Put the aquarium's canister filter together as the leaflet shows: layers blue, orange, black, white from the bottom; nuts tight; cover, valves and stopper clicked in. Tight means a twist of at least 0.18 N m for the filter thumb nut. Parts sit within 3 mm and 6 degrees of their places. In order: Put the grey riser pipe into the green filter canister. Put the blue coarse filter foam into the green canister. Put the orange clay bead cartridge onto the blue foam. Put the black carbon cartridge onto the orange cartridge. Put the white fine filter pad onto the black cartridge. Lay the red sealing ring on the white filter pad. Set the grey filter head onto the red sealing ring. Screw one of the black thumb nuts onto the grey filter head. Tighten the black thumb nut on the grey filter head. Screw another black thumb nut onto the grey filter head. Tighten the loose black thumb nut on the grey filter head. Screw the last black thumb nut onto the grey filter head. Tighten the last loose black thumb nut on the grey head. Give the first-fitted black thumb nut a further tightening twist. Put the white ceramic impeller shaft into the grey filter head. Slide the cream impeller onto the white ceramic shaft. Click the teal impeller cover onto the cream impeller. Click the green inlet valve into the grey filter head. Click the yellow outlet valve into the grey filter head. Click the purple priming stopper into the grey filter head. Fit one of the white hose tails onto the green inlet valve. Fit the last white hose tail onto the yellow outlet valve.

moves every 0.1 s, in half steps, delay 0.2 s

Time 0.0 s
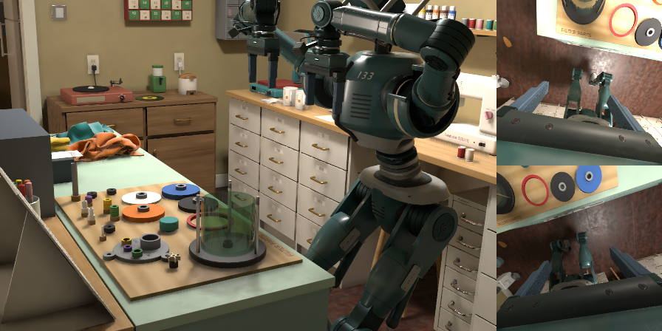C516 R509559674500600499456501590110e500519748 L544565607500600501457499590110e596522555

hold
B504501505
B513505518
B526509536
B537514551
B543516559
B546518563
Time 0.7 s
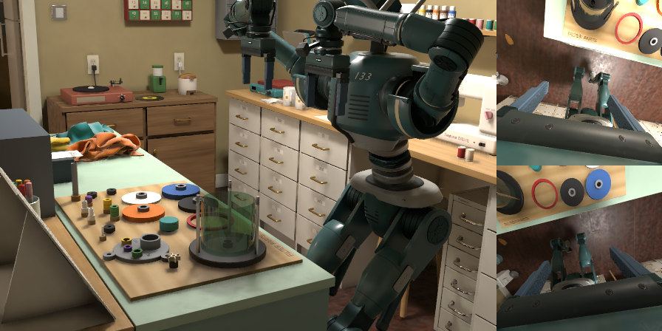C516 R503559658500600499448501585110e486519730 L544565594500600500448500586110e601522548

B544517562
B538515554
B529511541
B517506524
hold
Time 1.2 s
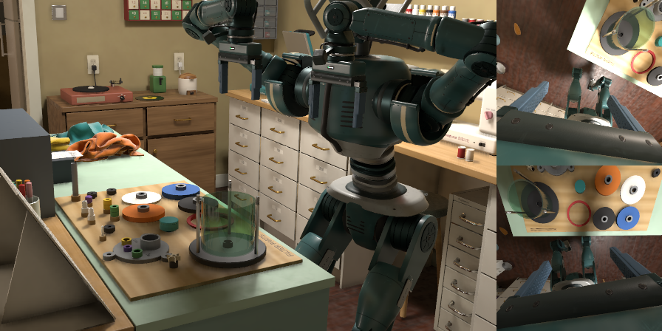C516 R494560622500600500432500573110e465519693 L547565568500600501432499574110e611522536

hold
hold
hold
hold
hold
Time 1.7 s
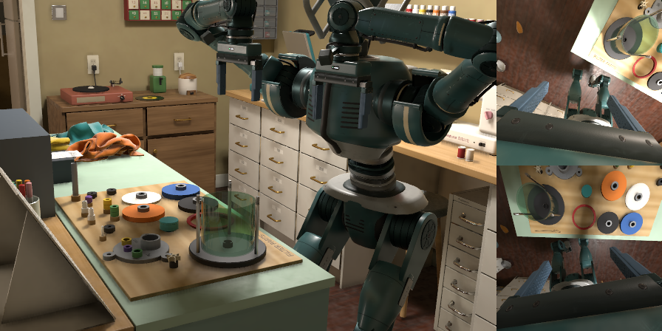C516 R494559619500600499430501571110e461519685 L548565565500600501430499572110e614522533

hold
R488496504 L508498488
R473496509500502500493 L518498475498500502500
R452506516500506502500 L527504457495500505500
R435518523500510502488 L537514441493500507500
R421526527500512502500 L545522430491500510500
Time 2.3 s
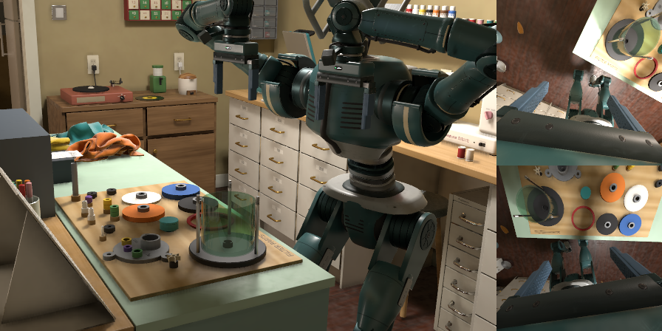C516 R491559619500600499430501572108e461520686 L550565563499600500430499572110e617523533

R412532531501514504494e490536550 L550526423489500510500e582556503
R408536532499514504500e494536550 L553528418489500510500e583558508
R408536532499514504493e493538546 L552528420489500510500
R408536532501514504500e496536539 L552532420488500510500
R406538532501514506494 L552534420488500510500
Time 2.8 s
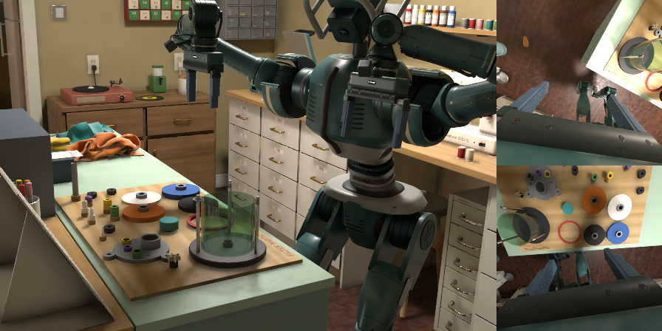C516 R469566627498600499439500579089e457530699 L562571543490599492430499572110e637538532

R408536532499514506500 L550538423489500510500
R410536531499514504493 L546542425489500510500
R408536532499514504500 L541548432489500508500
R408536532499514504493 L535550443489500508500
R408536532499514504500e500516512 L522546462491500508500
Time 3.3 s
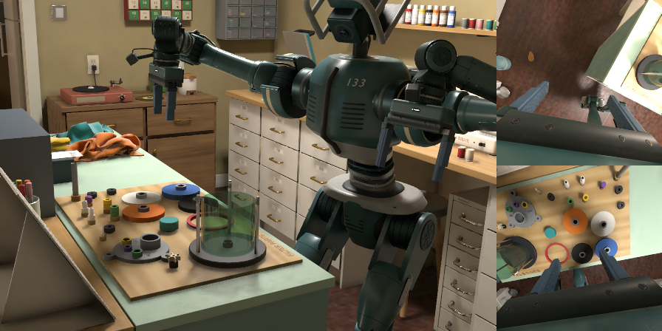C516 R441577636495600498452499587069e457542709 L578582520480596481430499572110e658559541

R410536531499514504494e499510504 L511538480495500505500
R408536530499514504500e498510500 L505522493
R410536529499514504493 L500508500
R408536530499514504500
R408536530499514504494
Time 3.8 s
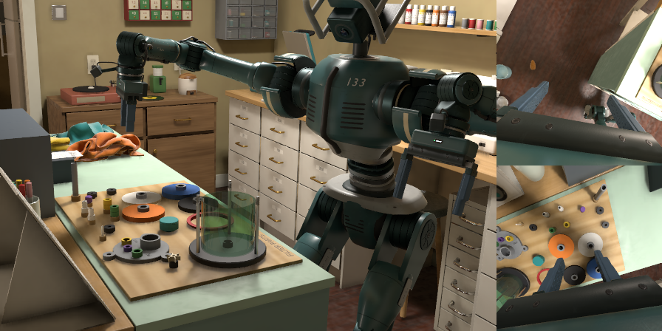C516 R418587644492600498463499593056e456545711 L582592513476594476431500572110e663565546

R408536530497514505500
R412534529497512505495
R419532526499512504500
R430530520499510504500
R451526510499506504500
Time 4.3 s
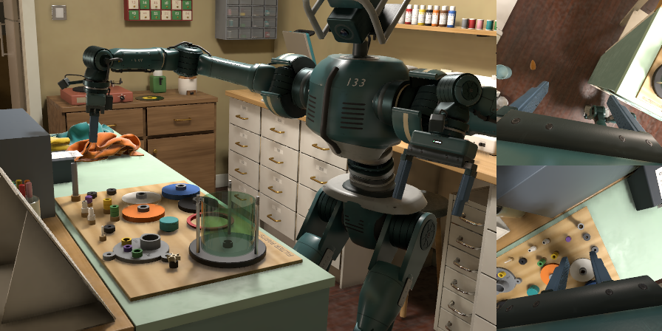C516 R393597653489599498475500597038e454548705 L582592513476594476431500572110e663565546

R470520505499504504500
R486510500
R498502498498502500497
R500500498500500500497
R500500498
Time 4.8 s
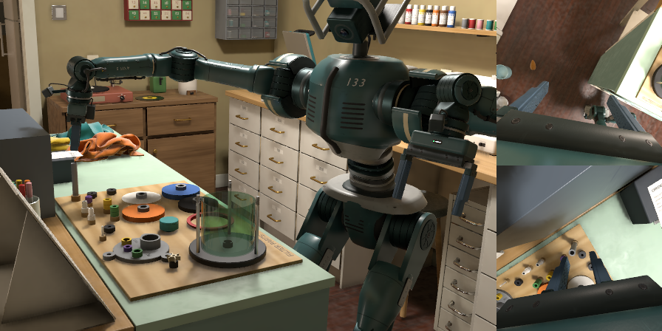C516 R381603657487599498481500598038e451551698 L582592513476594476431500572110e663565546

hold
hold
hold
R499506492
R499516484498500500497
R499522480
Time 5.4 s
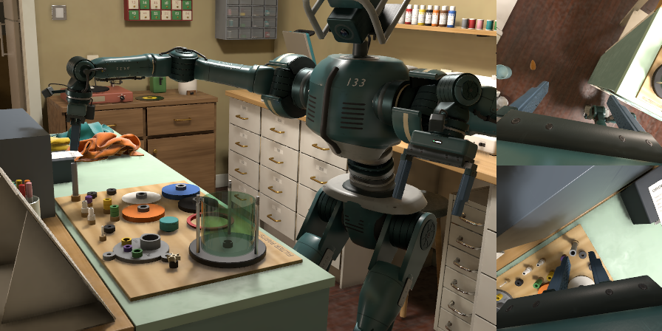C516 R381603657487599498481500598035e451551698 L582592513476594476431500572110e663565546

R499524482500502500500
R500536488
R499548496
R500550500e500510498
R500540502
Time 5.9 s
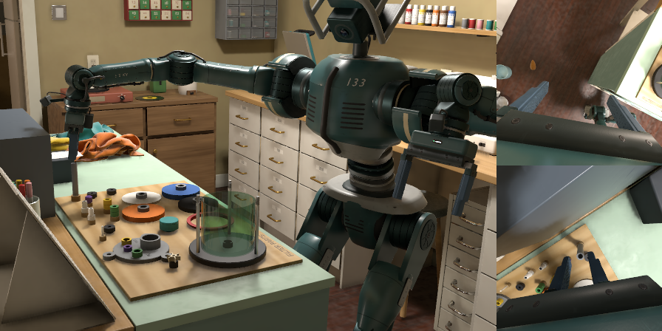C516 R380611652487599498482500598032e450554695 L582592513476594476431500572110e663565546

R500526500
R500518500
R500508500
hold
R500500500500500500475
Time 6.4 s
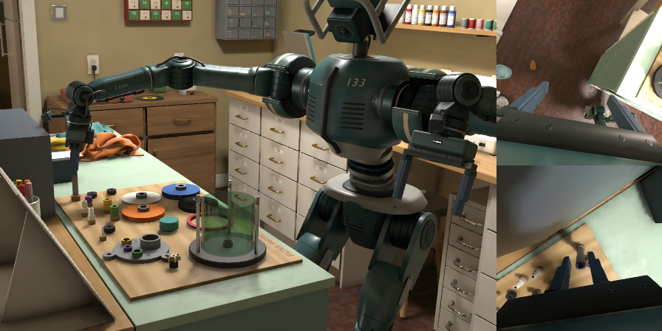C516 R380620652487599497482500598032e450556694 L582592513476594476431500572110e663565546

hold
R500502500
hold
hold
hold
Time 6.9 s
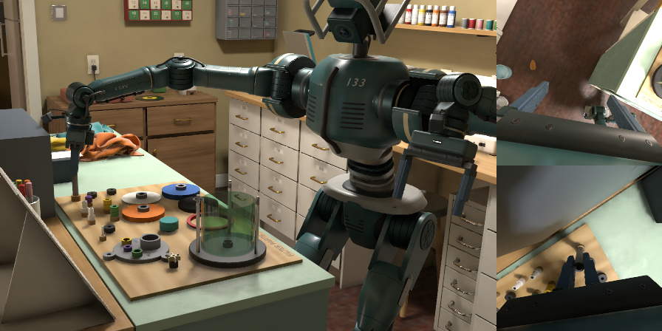C516 R380620652487599497482500598016e450556694 L582592513476594476431500572110e663565546

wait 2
R500480500
R502458500
R509440492500496500500
R519434483500494500500
R539436467500494500500
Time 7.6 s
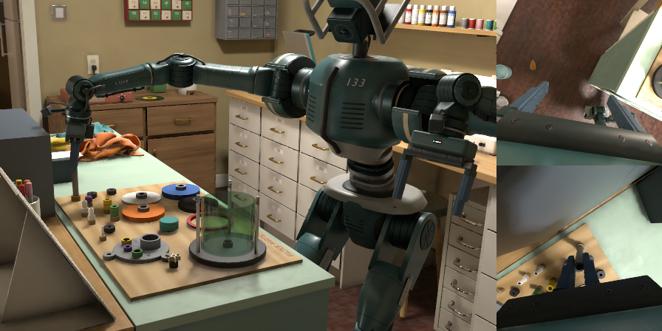C516 R381612652486599497481500598015e451553695 L582592513476594476431500572110e663565546

R557446454500492500500
R572458443500490500500
R577472440500490500500
R581480438500490498500
R581480438500490498500e503480493
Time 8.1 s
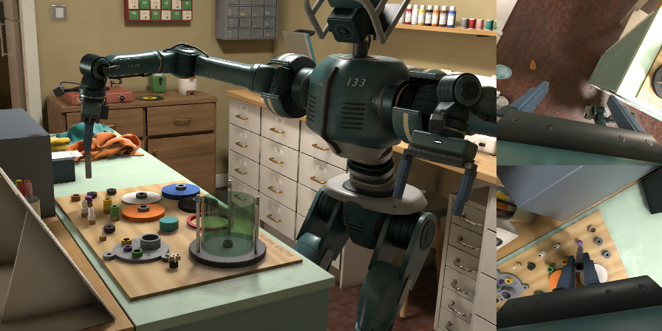C516 R395599641486599497474500597015e452548699 L582592513476594476431500572110e663565546

R580480436500490498500
R582480435500492498500
R581482438500492500500
R580480436500490500500
R579480436500490498500
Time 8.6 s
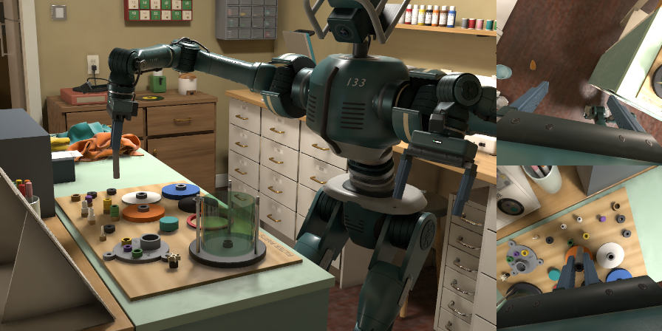C516 R418594623487599496466499594015e452543696 L582592513476594476431500572110e663565546

R580480436500490498500e503474455
R581480438500490500500
R583480437500490500500
R581480438500490498500
R581480438500490498500
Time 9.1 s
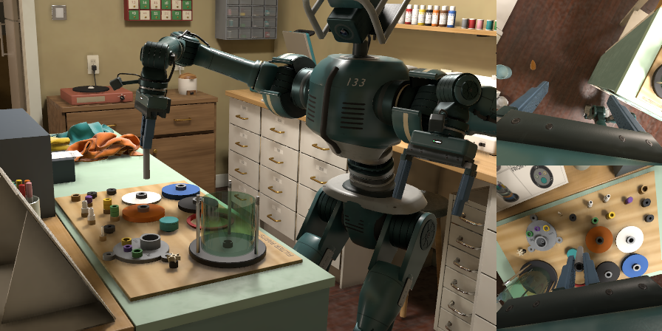C516 R443587604487599495456499590015e453537682 L582592513476594476431500572110e663565546

R580480436500490500500e516474437
R580480436500490500500e521472434
R580480436500490500500
R581480438500490500500
R579482438500490498500
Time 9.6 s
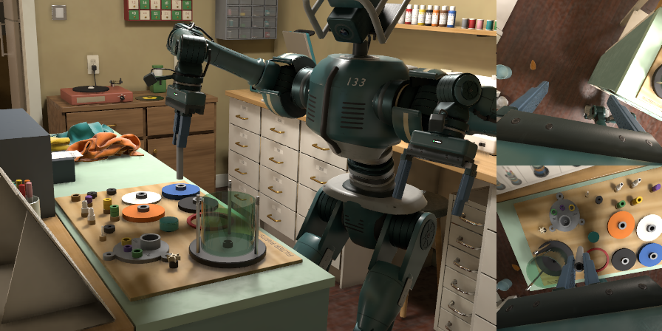C516 R463582589488599495449498586015e456531667 L582592513476594476430500572110e663565546

R581490440500490498500
R570508448498492500500
R559528456498492500500e526502449
R541552467500492500500e516514461
R525574480500492500500e504528473
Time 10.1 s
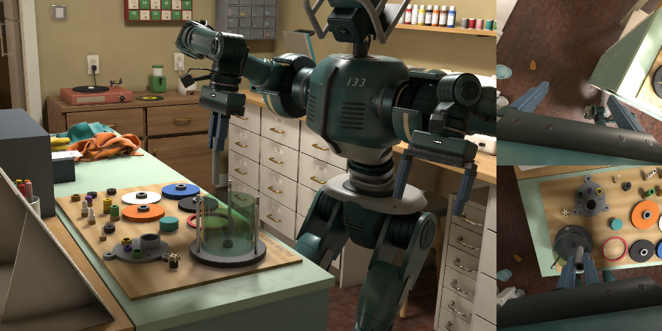C516 R485582572488599493441498580015e466529646 L582592513476594476430500572110e663565546

R512588490500492500500 L500500500
R504588497500492500500
R502574502500492500500
R500554502
R500524500
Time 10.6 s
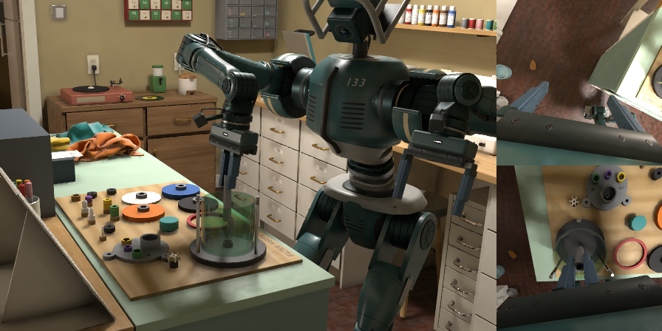C516 R489602569489599493435498576015e466536640 L582592513476594476431500572110e663565546

R500506500
R500500500
hold
R500502500498500498500
R502512502
R503524506497500496500
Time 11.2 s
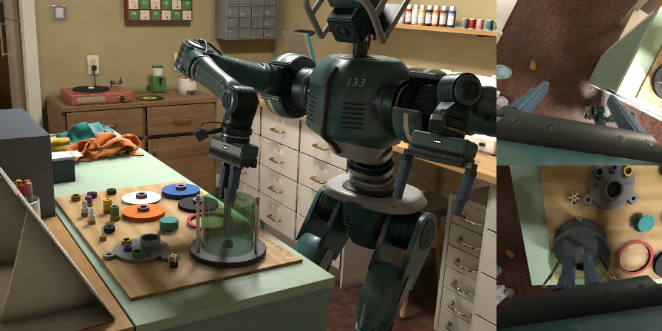C516 R489608569489599493434498576015e465540640 L582592513476594476431500572110e663565546

R501526504
R500520502
R502516500
R502516500
R500518500
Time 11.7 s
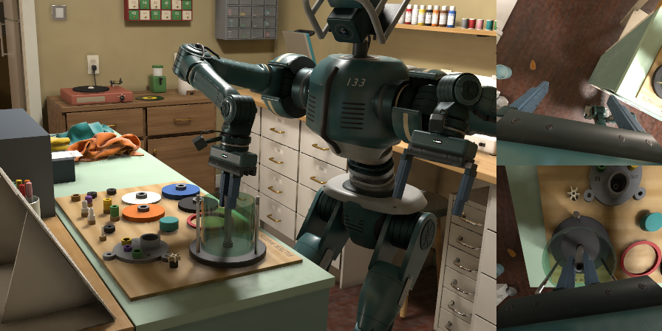C516 R489613569491599491435500576015e463543641 L582592513476594476431500572110e663565546

R500516500
R500510500
hold
hold
R500506500500500500511
hold
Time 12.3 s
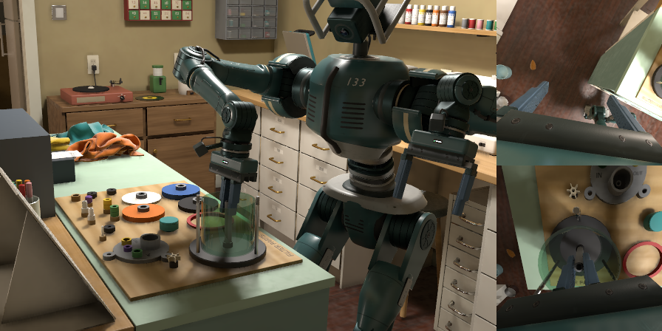C516 R489616569490599491434500576015e463544640 L582592513476594476431500572110e663565546

hold
hold
R498494500
R498476500
R498456500
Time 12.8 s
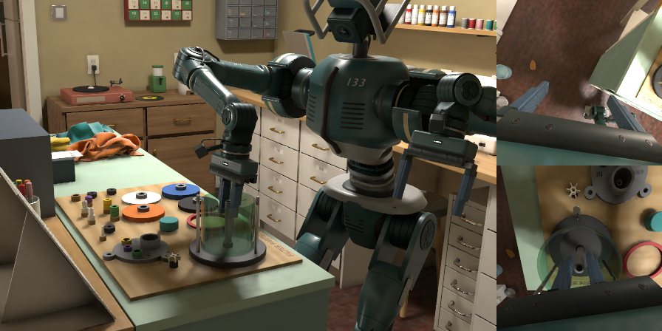C516 R489617569490599491434500575026e463545640 L582592513476594476431500572110e663565546

R498444502
R497440509e501466516
R490446526e493466532
R481456546502500498504e482476548
R475472567e472486565
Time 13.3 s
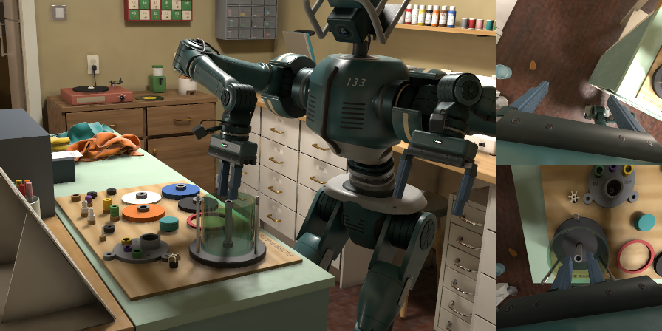C516 R489603571490599491434500575026e463537645 L582592513476594476431500572110e663565546

R470488584502500498507e467492583
R465502593504500497500
R464510597504500497500
R464518599504500497500
R464524599504500497505
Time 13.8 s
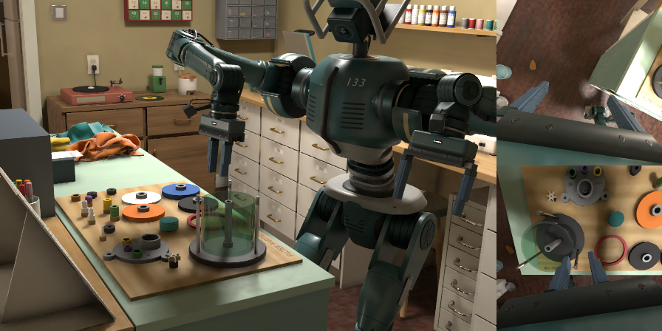C516 R482599590492599492434501575033e456535662 L582592513476594476431500572110e663565546

R464528597504500497500e491522601
R465530595506502497503
R465530595
R465530595504500497500
R466532599504500497500
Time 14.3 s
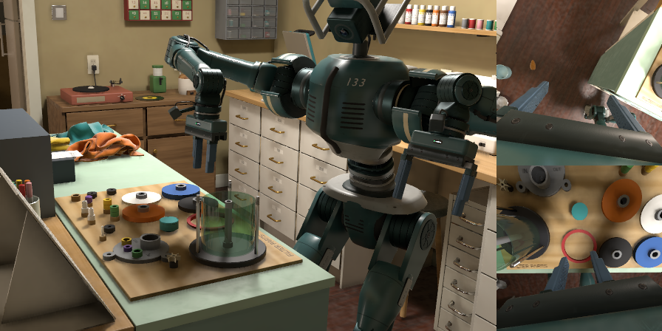C516 R471606619495600495435501576041e452544696 L582592513476594476431500572110e663565546

R466532597504500497505
R465532595504500497500
R465532593504500497500
R465534595506500497500
R467532593506502497504
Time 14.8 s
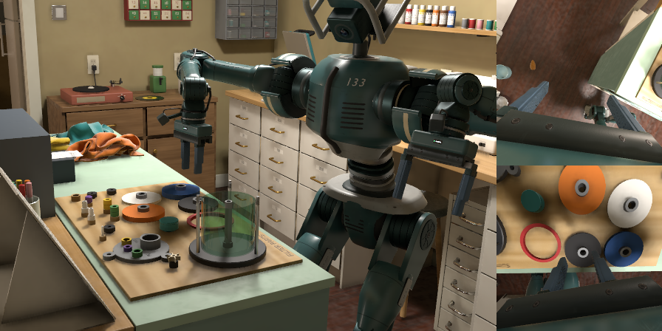C516 R462614643498600496435501576046e459554720 L582592513476594476431500572110e663565546

R470530586
R473526571502500500500
R482524550
R489518530502500500500e521516515
R494510515
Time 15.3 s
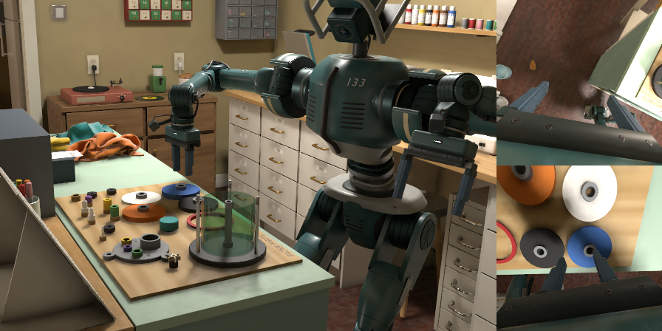C516 R454623667500600499435501576050e475564740 L582592513476594476431500572110e663565546

hold
hold
hold
R502520500502500500497
R502538502
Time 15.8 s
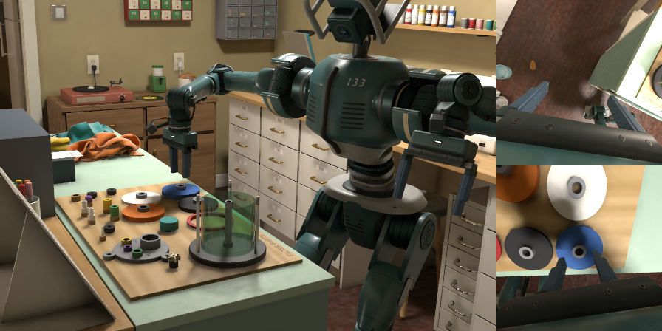C516 R452625671500600499435501576050e478566742 L582592513476594476431500572110e663565546

R502540502
R500534502
R500526500
R500518500
hold
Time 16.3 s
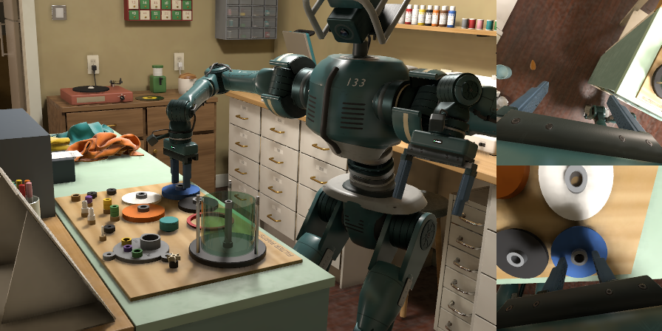C516 R452634671500600500435500576047e476566741 L582592513476594476431500572110e663565546

hold
R500500500500500502497
hold
R502502500500500500497
hold
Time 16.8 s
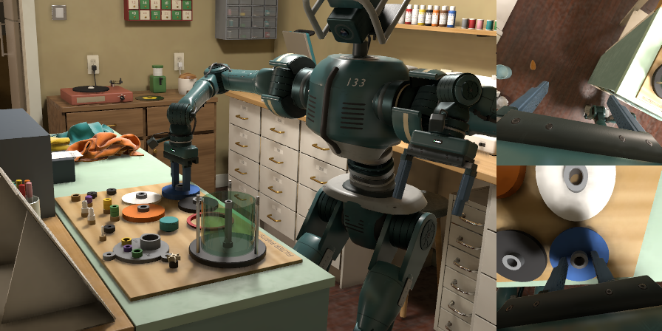C516 R452636671500600500435499576044e476565741 L582592513476594476431500572110e663565546

R500500500500500500497
hold
R500500500500500500497
R500500500
R500500500500500500497
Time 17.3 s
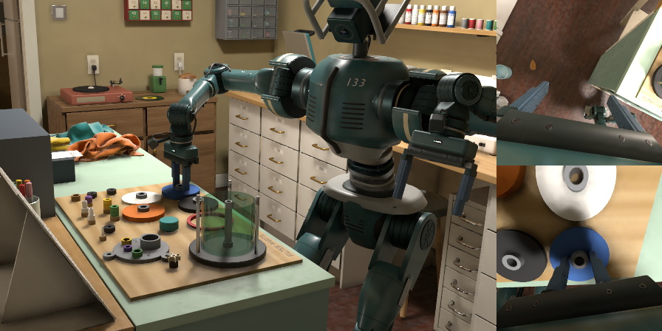C516 R452636671500600500435500576035e476565741 L582592513476594476431500572110e663565546

hold
R500500500500500500497
hold
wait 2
R500478500500500500497
R501456496
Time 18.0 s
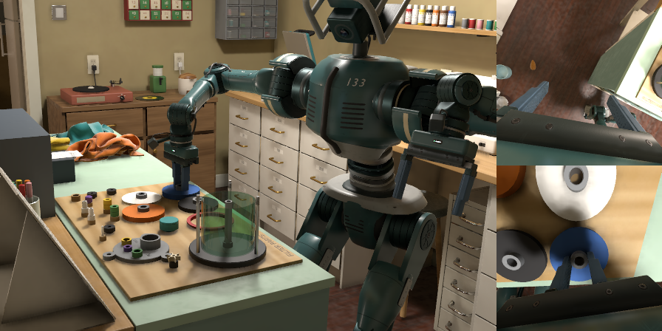C516 R452636671500600500435500576030e476565741 L582592513476594476431500572110e663565546

R502436488
R506424477
R516422453
R525428431
R530444414500500498497
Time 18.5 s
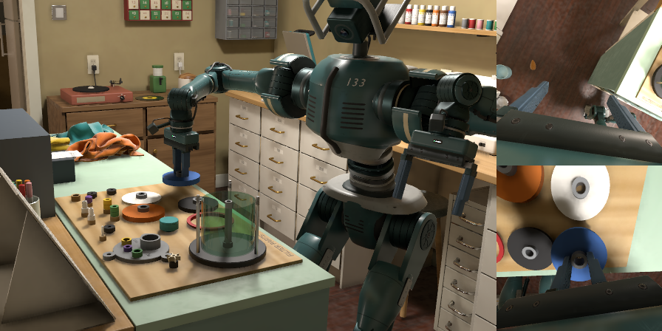C516 R453623669500600500435500576029e475565740 L582592513476594476431500572110e663565546

R534458403
R536468399500500500500e439446403
R536472399e450440395
R536470399
R536470401
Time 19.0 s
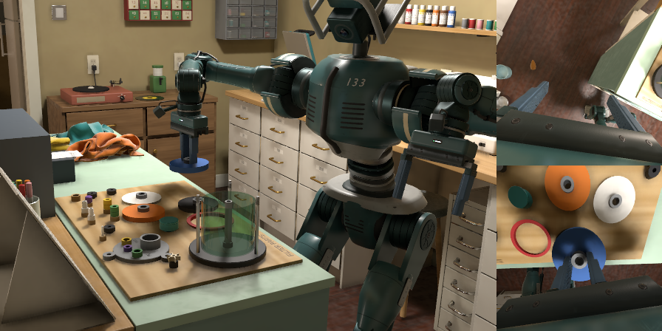C516 R463607642500600501435499576027e457550714 L582592513476594476431500572110e663565546

R538470398498498498500
R536472401
R536472401498500500497e500464392
R536472403e509466395
R536470401e515474398
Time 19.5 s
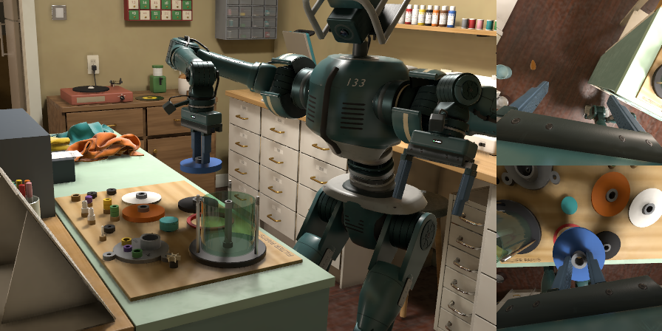C516 R473599615500600501434499576027e452539683 L582592513476594476430500572110e663565546

R536470401e524480399
R536472399e530484400
R534474403498498500500e535486407
R533482407e540492410
R530494416e539500420
